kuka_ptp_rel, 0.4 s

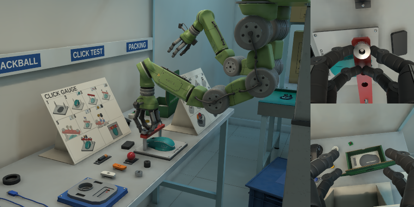R joints 22 0 73 71 58 -129 127, 603 -352 365, 67 -6 -74, -9 -100 0, 74, tips 18 -45 146, 18 45 147, -18 45 147, -18 -45 147. L joints 1 -14 64 64 61 -149 -126, 486 201 100, 0 0 -100, 99 -11 0, 22, tips 19 18 146, 18 -20 147, -18 -7 143, -18 8 143. Torso joints 723. Base. Camera -142 1380 562, 43 -86 -25, -89 -45 1

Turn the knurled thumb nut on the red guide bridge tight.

R: PTP_REL {A1 0.00, A2 0.32, A3 0.43, A4 -0.49, A5 0.31, A6 -0.45, A7 0.34}
R: GRIP(74.6)
L: PTP_REL {A1 0.83, A2 -0.52, A3 -3.10, A4 5.93, A5 5.53, A6 -6.63, A7 -38.29}
L: GRIP(6.7)
L: SET_thumb({thumb_x 0.5, thumb_y 5.3, thumb_z 1.7})
L: SET_index({index_x 1.0, index_y -7.9, index_z 2.9})
L: SET_middle({middle_x 0.0, middle_y -1.6, middle_z 0.1})
L: SET_ring({ring_x 0.0, ring_y 1.4, ring_z 0.0})
SET_torso({t1 -3.2})
